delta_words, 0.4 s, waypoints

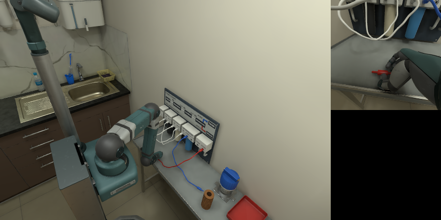R -51 1132 939, -25 81 53, 91 0 42, 12, tips 17 28 107, 17 66 108, 6 44 74. Base. Camera 1933, 1 59 81, 100 -3 0

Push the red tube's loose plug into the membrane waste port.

R right 22 down 6 away 17 cw 1 close 7t501505500i500493500m500500500 B500500500
